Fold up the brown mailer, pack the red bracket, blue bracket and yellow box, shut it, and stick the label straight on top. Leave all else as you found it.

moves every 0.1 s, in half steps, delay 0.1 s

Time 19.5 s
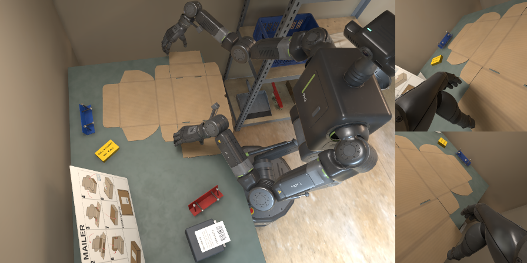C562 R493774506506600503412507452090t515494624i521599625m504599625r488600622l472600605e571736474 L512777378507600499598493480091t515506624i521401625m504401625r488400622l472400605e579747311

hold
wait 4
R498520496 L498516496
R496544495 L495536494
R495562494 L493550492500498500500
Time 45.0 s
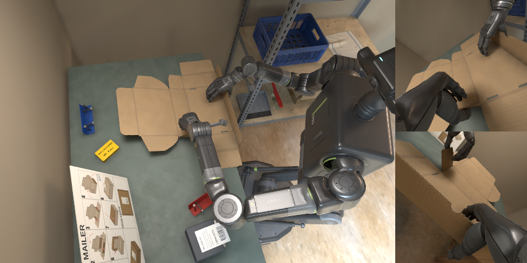C562 R549790444492600499407492465090t515494624i521600625m504599625r488600622l472600605e650759448 L515772390505600502534501406022t515485624i521449625m504447625r488449622l473447609e540715290

Rm501492502 L493506520468496479500t501485498m500502499l500501500
Rt500501500 L492506521468496479500t501486497i500505499m500506499r500501500l500501500
Rm501493502 L492506524468494479500i500506499r500502500l500502500
Rt500502501i500498501m500497501r500495500l500499501 L493504520475496484500t501492499i500506499m500505500r500503499l500502500
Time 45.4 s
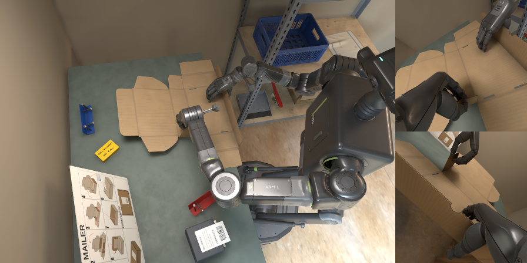C562 R549790445492600499407492465090t515495625i521600625m504599625r488600622l472600605e650759448 L514773393520596482535476410002t515469622i520454623m504451624r487450622l473449609e538711305

Rt500504501i500496501m500498500r500493500l501495503 Lt501491498i499506498m500505499
Rt500503500 Lt501490498
Rt500505501i500496500 Lt501489497m500504499
Rt500505501 Lt501488497
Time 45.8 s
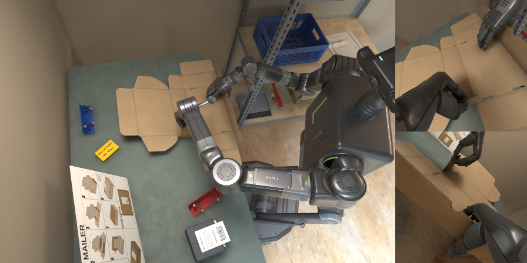C562 R550790445492600498407492465086t515498625i521598626m504600624r488594622l473595607e650759448 L514773395525593474535466413000t515469623i520456623m504454624r487452622l473451609e538710315

Rt500503501
hold
R506516492t500497499i500498500r500499500l500499501 L509500494502496501500
R508516486t500497499 L525498486504490508500e492490457
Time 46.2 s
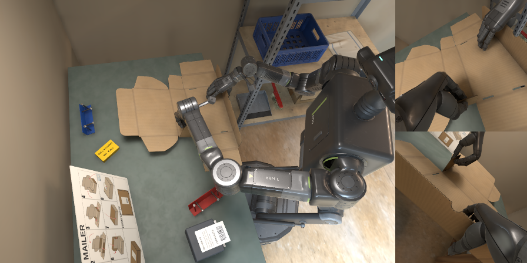C562 R550790445492600498407492465083t515501626i521598625m504600624r488593622l473595607e650759448 L514773395525593474535467412000t515469623i520456623m504454625r487452622l473451609e538710315

R509516477t500497499 L543498479504486518500
R510516470t500498499r500499500 L554502477503486527500
R509516467t500498499 L560508482502488534500
R508516472m501497501r500499500l499500500e495508484 L559512484503490537500
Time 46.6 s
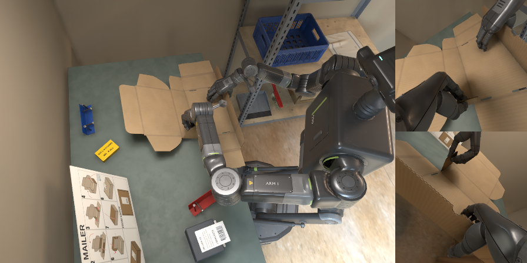C562 R550790442493600499406493465085t515498625i520597625m503599624r488592622l473592608e650760447 L521773392514597478546474415000t514470623i520456623m504454625r487452622l473451609e537707306

R507516470500496490500 L558522485504492538500
R508516469t500499500 L555530483504492538500t504487497i500503499r501501500l500501500
R508516469 L553538482504494538500
R508516469 L549546477504494538500t504487497i500503499r501503498
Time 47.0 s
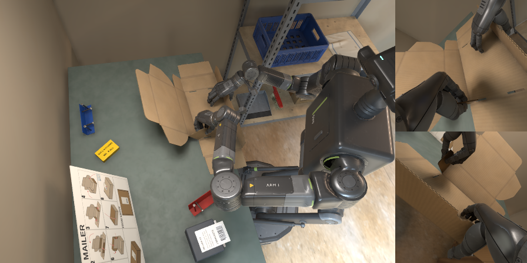C562 R551790438493600498407493465087t515496625i520597625m502599624r488592622l472590609e650761444 L530774391488597481554490416000t512471624i520458622m504454625r487450623l473449610e537708302

R506516472502496491500 L538548478508494523500
R505516479 L520546483514494498500e511534478
L504542488518494479500r500502499
Ri501499501 L495544489518494471500
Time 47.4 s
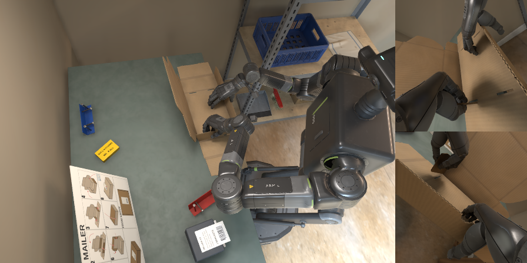C562 R552790435493600499407493464088t515496625i520597625m502599624r488592622l472590609e651761443 L537779390476596487555502417000t509473624i520461621m504455624r488450622l475448610e538714302

L494544488518494469500
L491544486518496469500
Ri501498500 L491544486518496469500
L489542487518496469500
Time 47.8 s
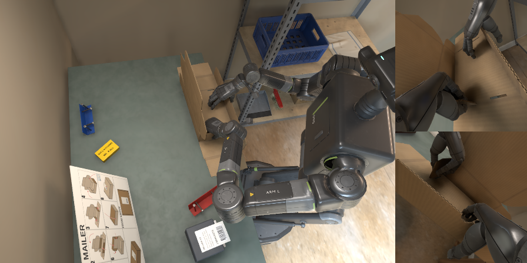C562 R552790434493600498407492464089t515496625i521599625m503601624r488592622l472591609e651761443 L538784390495600498555501417000t511473624i520460621m504456624r487450622l478449610e540717296

L493540490518496469500
L495544489518494469500
L497542488515494473500
L497534488509494482500
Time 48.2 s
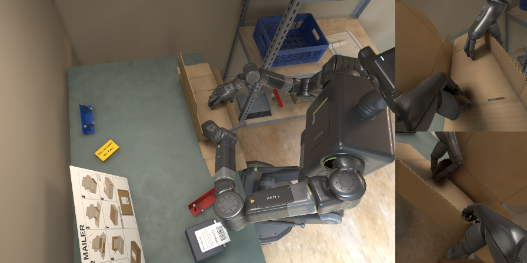C562 R552790434493600499407493464089t515496625i521599625m503601623r488592622l472591609e651761443 L538788391511599509555502417000t511471624i520459622m504455624r487450622l475448610e541719290

hold
hold
R504516488500502490500 L494528481502498491500
R507516480500506490500 L493528472500502490500
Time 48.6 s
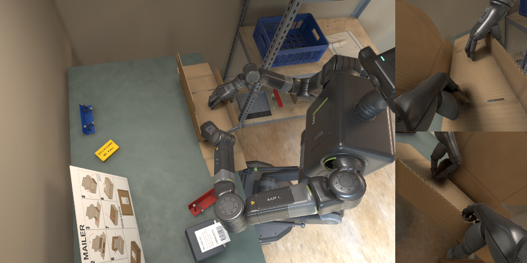C562 R552790434493600499407493464089t515496625i521599625m503601623r488592622l472591609e651761443 L538788391513598512555502417000t511471624i520459622m504455624r487450621l475448610e542719289

R510516473500508490500 L491528468500504490500
R510516470502506491500 L489528465499502492500
R510516470502506491500 L490528466500502493500e499490482
R511514471502506491500 L489528467499502492500e499490484
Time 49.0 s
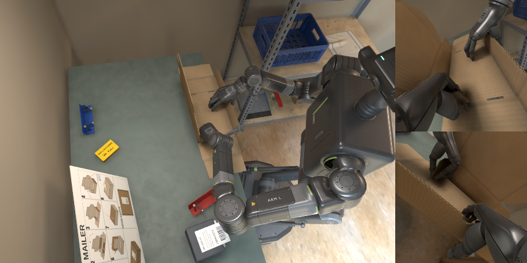C562 R553790431493600499405492469090t515496625i521599625m501602623r488592622l472591609e652763440 L537788389514598511551502414000t512471624i520459622m504455624r487450621l475448610e541717287

R508514479
L493526480500498490500
hold
hold
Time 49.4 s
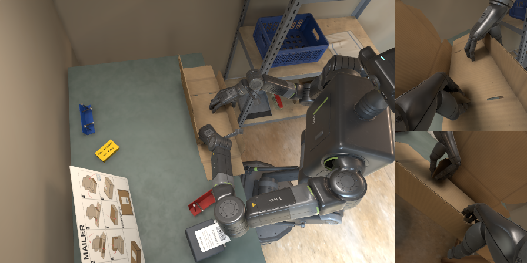C562 R554790428492600499404493472090t515496625i521599625m502602624r488592622l472591609e653764437 L537788387515598511548502412000t512471624i520459622m504455624r487450621l475448610e540715286

hold
R497478508499494492500t500499500i500498501m502495502r500501500l500503499
R489448525499490494500t500497500i500501501m502497502r500505500l500506497
R477438562499484502500t500496499i500504500m501502501r500510500l500510496e464478563
R474458590496480505500t500497499i500505499m501505500r500510500l499509496e472470569
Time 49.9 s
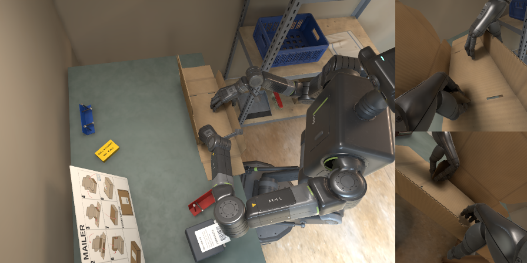C562 R553786430494600498405494469090t515494625i521598626m503599625r488594622l473593608e651763440 L536788386515598511548502413000t512471624i520459622m504455624r487450621l475448610e540715285

R473474612494478508500l499506497e477464572
R473478614496476509500l500504498e476462567
R473480614495476511500t500499500r500501500l500502499e469464559
R470480605496478512500 L498526486499496492500
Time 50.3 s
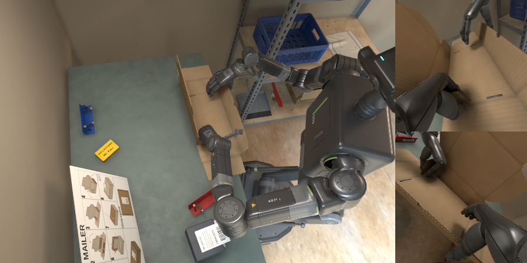C562 R548779449489599494411488456096t515491624i521603625m504603625r488603622l472601604e646756453 L536788386515598511549503413000t512471624i520459622m504455624r487451621l475448610e541715285

R456480570491490518500
R443480527488502523500
R435486494481512523500
R437492484477514521500 L498526486
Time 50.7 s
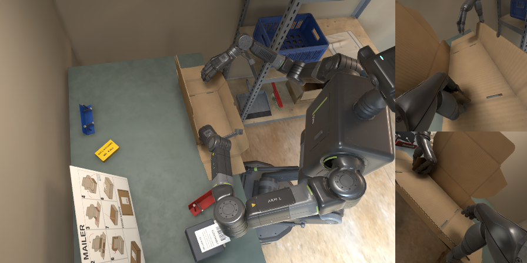C562 R540775464479597487417475450096t515490624i521603625m504603625r488604622l472603603e639753459 L536788386515598511549502413000t512471624i520459622m504455624r487451621l475448610e541715285

R445502474472512514500
R454508464470510508500
R462514450471508496500t501502501
R473518438472506484500
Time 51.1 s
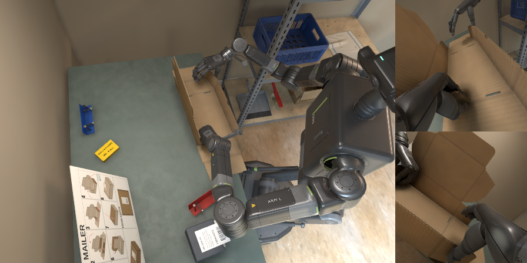C562 R530775459468591473417459463096t513488623i521603625m504603625r488604622l472603603e632756453 L536788386515598511549502413000t512470623i520458622m504455624r487451621l475449610e541715285

R485520437479502475500t504505502
R497520443484498471500t506505502
R500516463491498478500t508505502
hold
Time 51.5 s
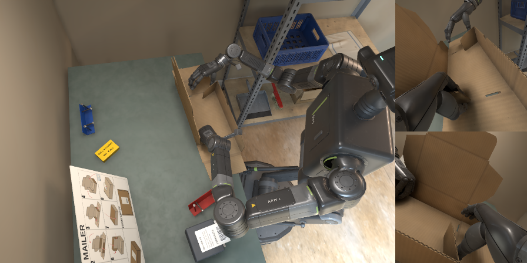C562 R527777449477589461412464470096t511489623i521603625m504603625r488604622l472603603e628757450 L536788386515598511549502413000t512470623i520458622m504455624r487451621l475449610e541715285

Rt505500500
R500500497
Rt503498500
Rt502498499
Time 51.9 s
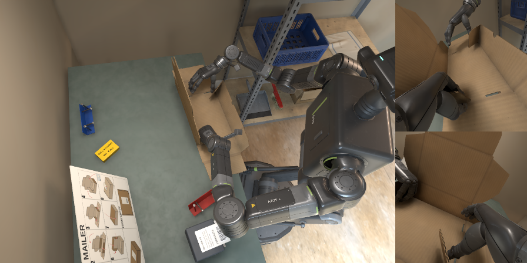C562 R527779446483589458410469470095t517494625i521603625m504603625r488604622l472603603e627757450 L536788386515598511549502413000t512470623i520458622m504455624r487451621l475449610e541715285

Rt501497499
hold
R489500519503498502500t498502501i500497501r500496500l500497502
R473500554508494506500t498507501i500495501m500498500
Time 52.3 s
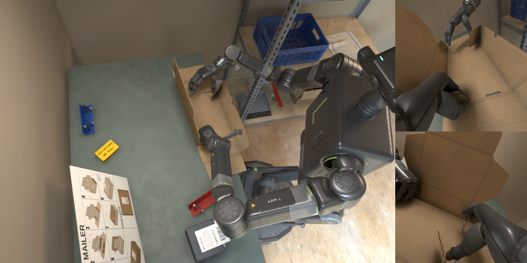C562 R528779446483589458410469470096t518492624i521603625m504603625r488604622l472603603e627757450 L536788386515598511549502413000t512470623i520458622m504455624r487451621l475449610e541715285

R460498585513490509500t498512502i500493502m500497501
R455496596515490511500t499514502i500493502m500496501
R455498591521490505500t500509501i500495501m500497500
R457498582527492497500t500491498i500503498m500500499
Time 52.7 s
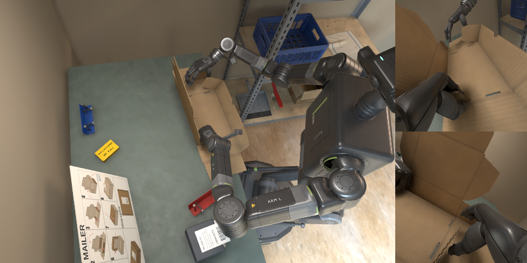C562 R521779460480591463413466463080t515503626i521596627m504601626r488600622l472600605e618751455 L536788386515598511549502413000t512470623i520458622m504455624r487451621l475449610e541715285

R461498573533492492500t500491499i500505499
R465496564535492489500t500490498i500505499m499500500
R468494546535492486500m500499500
R469486522533490482500t500497499
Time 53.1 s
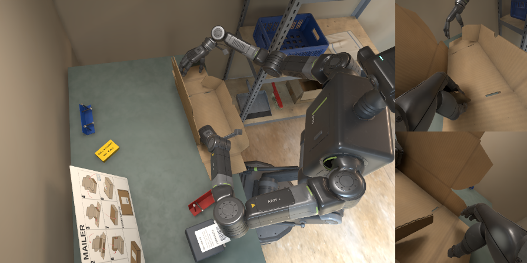C562 R514779475485597481415478452088t515497625i521599626m504600625r488600622l472600605e606740461 L536788386515598511549502413000t512470623i520458622m504455624r487451621l475449610e541715285

R475490484526492482500
R483500438514494488500
R509514417502500491500
R535516432488506489500
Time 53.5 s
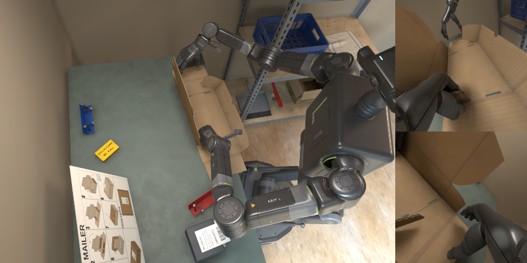C562 R510777475496600497416495445090t515494624i521599626m504599625r488600622l472600605e600735461 L536788386515598511549502413000t512470623i520458622m504455624r487451621l475449610e541715285

R553516452479512487500
R553518455473516485500
R542524446473520485500
R531524438475522487500
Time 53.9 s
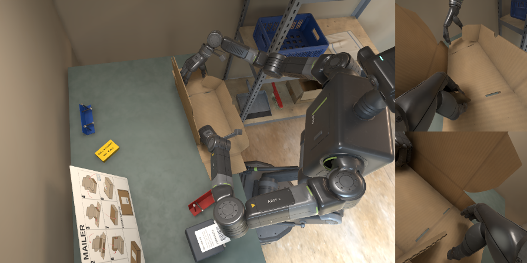C562 R519781463503599487413496451090t515494624i521599626m504599625r488600622l472600605e608743459 L536788386515598511549502413000t512470623i520458622m504455624r487451621l475449610e541715285

R522524432479518487500
R516518427484514488500
R504514424487510491500
R494510424493508492500
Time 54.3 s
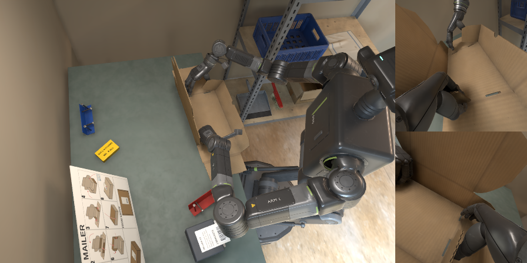C562 R524785450509596472407498463090t514494624i521599626m504599625r488600622l472600605e615750455 L536788386515598511549502413000t512470623i520458622m504455624r487451621l475449610e541715285

R496506438496504495500
R514504463499502494500
R531502488e526512495
R538502498502500494500t502500501e532512501
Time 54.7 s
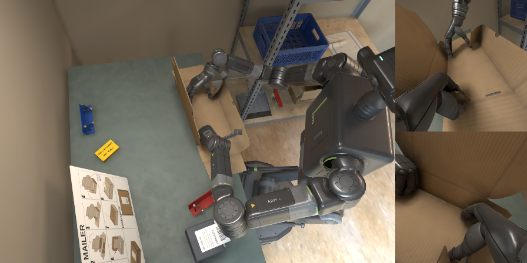C562 R525787438512594468406501466090t514494624i521599626m504599625r488600622l472600605e616753451 L536788386515598511549502413000t512470623i520458622m504455624r487451621l475449610e541715285

R518498516501500498500t502499500e512502507
R481496546500498503500
R459492576498496509500t501497499
R459488594502492511500t500496499
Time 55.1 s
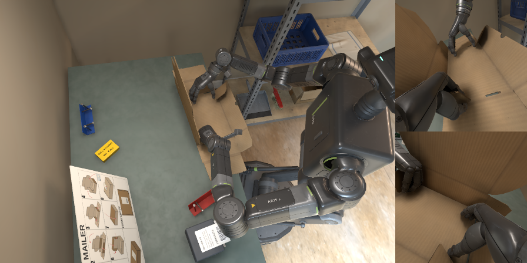C562 R529787442513594469406501466088t516497625i521599626m504599625r488600622l472600605e619754452 L536788386515598511549502413000t512470623i520458622m504455624r487451621l475449610e540715285

R473486597508492513500
R483478594516492519500t499500500
R488480573516496519500
R493486537512498511500
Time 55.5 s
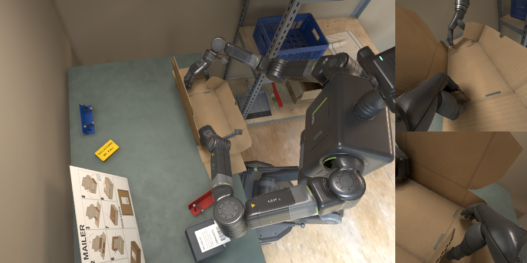C562 R522784460505596473408494461091t516493624i521599626m504599625r488600622l472600605e612746458 L536788386515598511549502413000t512470623i520458622m504455624r487451621l475449610e541715285

R496496509505500504500
hold
hold
hold
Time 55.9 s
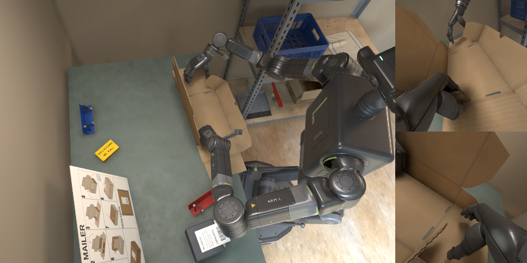C562 R522782465500597478409491460090t515494624i521599626m504599625r488600622l472600605e612745459 L536788386515598511549502413000t512470623i520458622m504455624r487451621l475449610e541715285

hold
R498500496
R499500494
hold
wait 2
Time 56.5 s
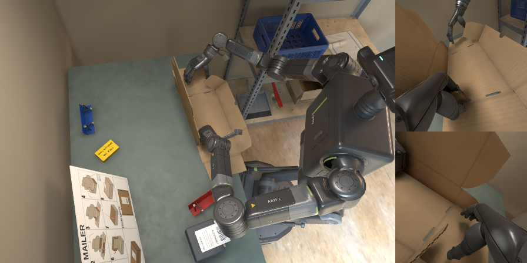C562 R522783465500597478409491460090t515494624i521599626m504599625r488600622l472600605e613746459 L536788386515598511549502413000t512470623i520458622m504455624r487451621l475449610e541715285

R480496530505494506500t500503500i500498500m500497500r500498500
R461494560512486511500t500508500i500492500m500491500r500492500l500495502
R444490580514482515500t500512500i500489500m500488500r500488500l501492504
R436492570514484515500t500511500i500490500m500488500r500489500
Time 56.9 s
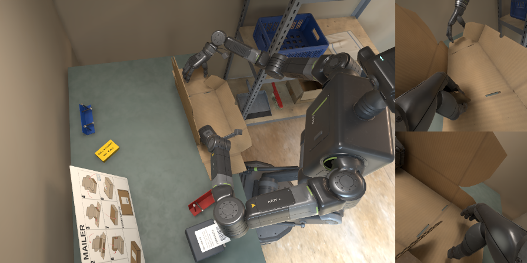C562 R519782470498598481411489456083t515498625i521596626m504595625r488597622l472598606e608742460 L536788386515598511549502413000t512470623i520458622m504455624r487451621l475449610e540715285

R420492538513488512500t500511500i500490500m500488500r500488500l500492502
R408496500513494509500t500509500i500490500m500495500r500495500l500492501
R414500462512496507500t500503500i500497500m500495500r500495500l500493501
R437502444511498505500t500503500i500497500r500496500l500494500
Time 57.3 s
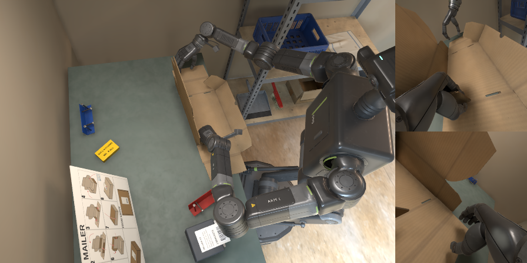C562 R506781479491599487416486448057t515510625i521583626m504581625r488583622l473588609e590727459 L536788386515598511549502413000t512470623i520458622m504455624r487451621l475449610e541715285

R474502434508498503500t500501500m500499500r500497500
R508502432t500508499i500494499m500499499l500498500
R537500440501496498500t500500499i500499500m500499500
R556494464501490496500t499500500
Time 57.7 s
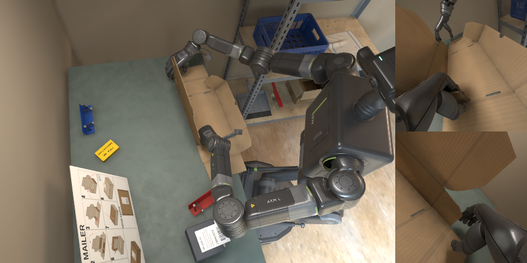C562 R496781469488599493417486446050t515514625i521579626m504579625r488579622l473581609e590732454 L536788386515598511549502413000t512470623i520458622m504455624r487451621l475449610e540715285

R566492484497486490500t500498500
R567496487485488484500
R557506470474494481500
R544516453467504481500i501500499m500501500
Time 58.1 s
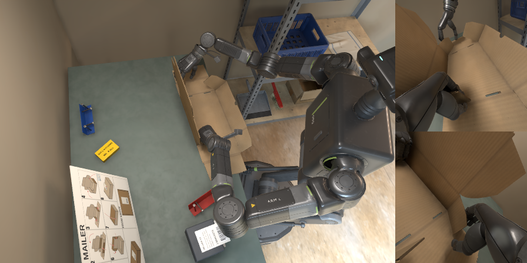C562 R509780462494599490420489440048t515516624i520579626m504578625r488579622l473581609e600739457 L536788386515598511549502413000t512470623i520458622m504455624r487451621l475449610e541715285

R533522435468514486500
R526522425472522492500
R521518421478526496500
R512514419484526498500
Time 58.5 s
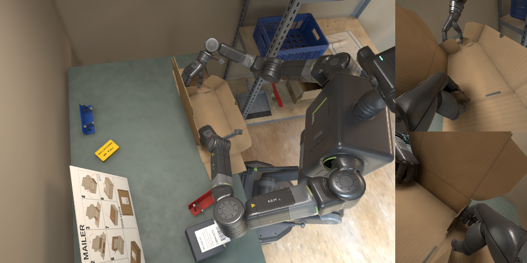C562 R517784451502595470415485449048t515516624i521578625m504579625r488579622l473581609e606746454 L536788386515598511549502413000t512470623i520458622m504455624r487451621l475449610e541715285

R504512426490522500500i501500501
R497508453496514499500
R493502492501504498500
R487498538507496498500i499500500
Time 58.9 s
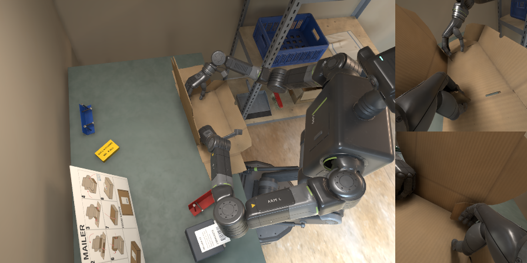C562 R519786438498593462409483463048t515516624i522578625m504578625r488579622l473581609e614755447 L536788386515598511549502413000t512470623i520458623m504455624r487451621l475449610e540715285

R481496570515492496500
R475494585521490495500m499501500
R468490581524490495500
R463488574526492495500
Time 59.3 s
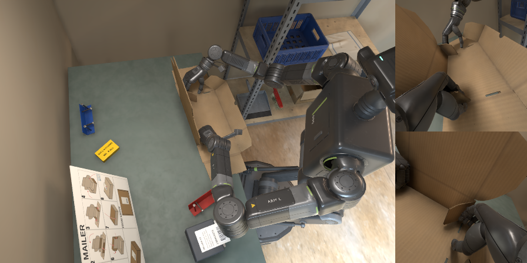C562 R516785449501595470410488459048t515516624i521578626m504579625r488579622l473581609e608749452 L536788386515598511549502413000t512470623i520458623m504455624r487451621l475449610e541715285

R457486565531494495500
R453484555534496495500
R456484542528498496500
R473490523517500497500
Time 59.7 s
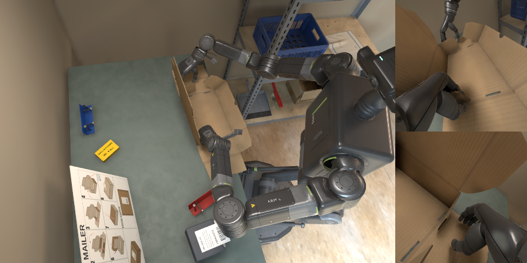C562 R508783463505599488412499453048t515516624i521578626m503579625r488579622l473581609e597738456 L536788386515598511549502413000t512470623i520458623m504455624r487451621l475449610e541715285

hold
hold
hold
R486504495504502501500t500495500i500505500m501504500r500504500l500504500
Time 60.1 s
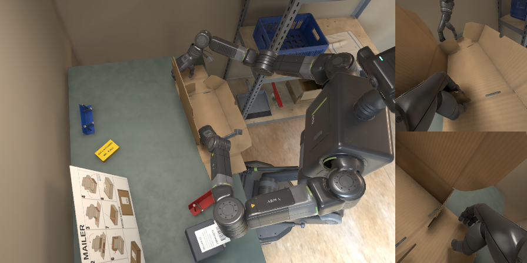C562 R505782466506600495412503453048t515516624i521578626m503579625r488579622l473581609e594735456 L536788386515598511549502413000t512470623i520458622m504455624r487451621l475449610e541715285

R472508492510504500500t500489500i500510500m501510500r500510500l500507500
R464510488511504498500t500485500i500515500m500514500r500515500l501510499
R469510492510504500500t500483500i500516500m500516500r500515500l500511497
R485516497507502500500r500511500l500510496
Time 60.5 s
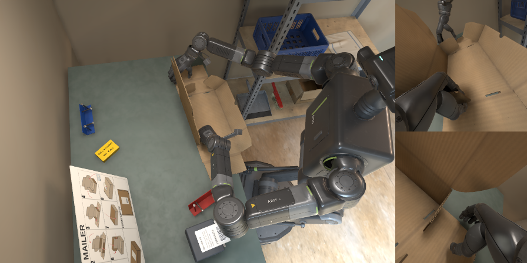C562 R501784465506600500411506455068t515506624i521589626m504589625r488589622l473589609e591733454 L536788386515598511549502413000t512470623i520458622m504455624r487451621l475449610e541715285

R499520502l499507497
R508524503t500499500
R510522503
R518514506
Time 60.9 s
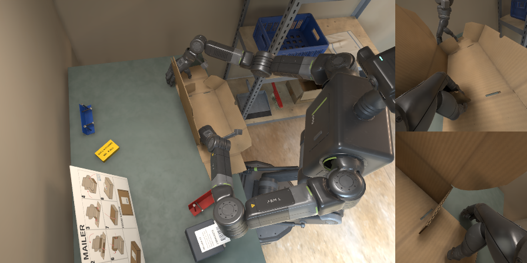C562 R500787465506600503410507456090t515494624i521600626m504599625r488600622l472599605e590734452 L536788386515598511549502413000t512470623i520458622m504455624r487451621l475449610e541715285

R528506508
R541504512501504498500 L503526490498502493500
R546504512501508498500m500497501 L505526489498506493500
R546504512500510497500 L508526489498508493500
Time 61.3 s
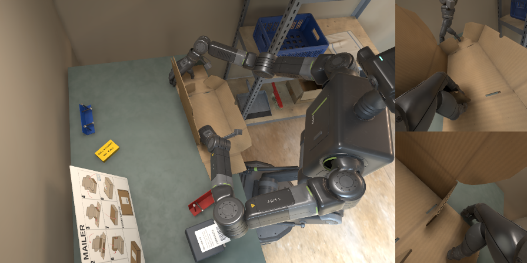C562 R505789467505600503410506457091t515494624i521600626m504602625r488600622l472600605e595737454 L536788386515598511549502413000t512470623i520458623m504455624r487451621l475449610e540715285

R549504511500510497500 L510526490500508493500
R548504513500510497500i500495500m500497500 L512526491500508493500
R545502510501510496500i500495501m500495500 L513524492499508494500
R522498507
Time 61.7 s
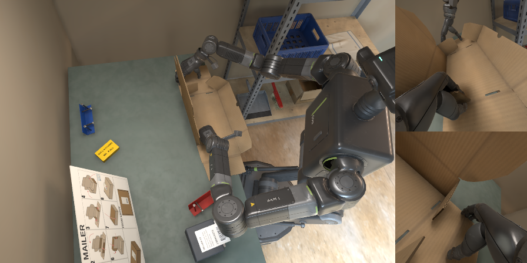C562 R513788469505600502407505463093t515495624i521601625m504603625r488600622l472600605e605743457 L536788385516598510543502410000t512470623i520458623m504455624r487451621l474449610e540713285

R499488502i500496501m500493501
R494464501
R502442501i500499500
R509450502i500502500m499500500
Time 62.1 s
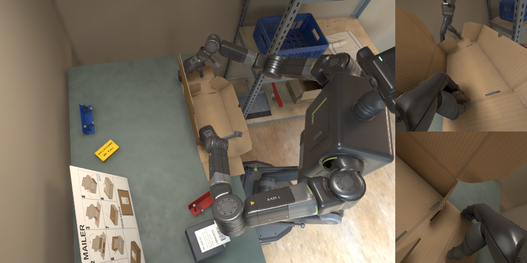C562 R515786470507600502406507466088t515495624i521597626m504597626r488600622l472600605e607743459 L537788385516598509540501409000t512470623i520458623m504455624r487451621l474449610e539712286

Rm500503500
R501496498
hold
hold
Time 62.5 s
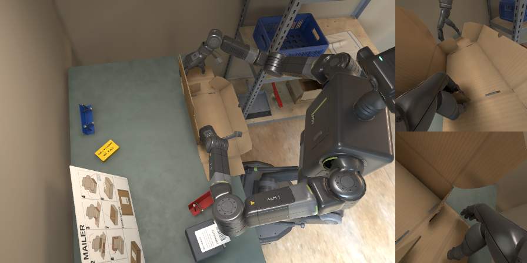C562 R516780470507600503406507466089t515494624i521599626m504598626r488600622l472600605e608742460 L537788385516598509540501409000t512470623i520458623m504455624r487451621l474449610e539711286

R524496518498508513500
R549494538495514526500
R568494550494518535500
R566496546496516536500
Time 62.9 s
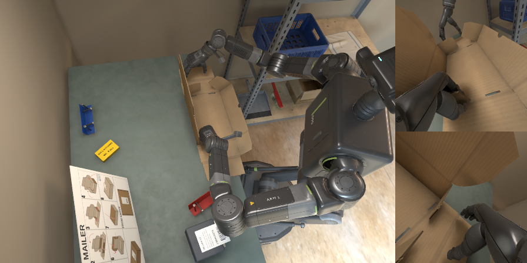C562 R519779473499600501405500470090t515494624i521599626m504599626r488600622l472600605e615744462 L537788385516598509540501409000t512470623i520458623m504455624r487451621l474449610e539712286

R561502535494516535500
R559510528494516535500
R556516521494518535500
R555518520495518534500
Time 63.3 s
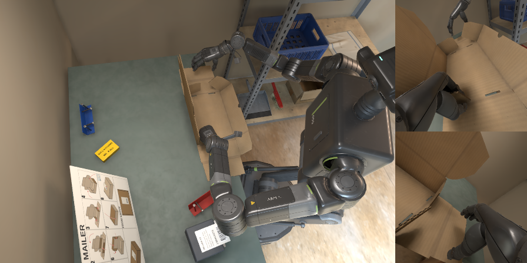C562 R531779481475597498405475481090t515494624i521599626m504599626r488600622l472600605e636751461 L537788385516598509541501409000t512470623i520458623m504455624r487451621l474449610e539711286

R553520516495518534500
R551524512495516534500
R548528508494516535500
R547530507494518535500
